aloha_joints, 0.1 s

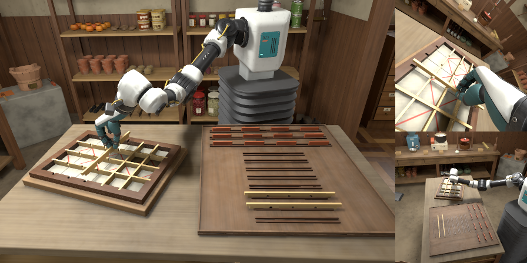R joints 49 43 59 -7 -109 85, 422 -673 73, 2 2 -100, -50 -87 -3, 1, tips 15 39 124, 20 55 125, 4 55 123, -9 38 59, -21 38 55. Torso joints 305. Base. Camera 1192 -557 531, -85 17 -50, 22 98 -3
[0.847, 0.755, 1.022, -0.117, -1.910, 1.485, 0.01, 0.015, 0.039, 0.124, 0.020, 0.055, 0.125, 0.004, 0.055, 0.123, -0.009, 0.038, 0.059, -0.021, 0.038, 0.055, 0.305, 0.000, 0.000, 0.000]

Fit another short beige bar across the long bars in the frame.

[0.818, 0.767, 1.049, -0.084, -1.896, 1.494, 0.00, 0.015, 0.056, 0.118, 0.020, 0.047, 0.121, 0.005, 0.047, 0.119, -0.010, 0.038, 0.059, -0.020, 0.038, 0.055, 0.305, 0.000, 0.000, 0.000]
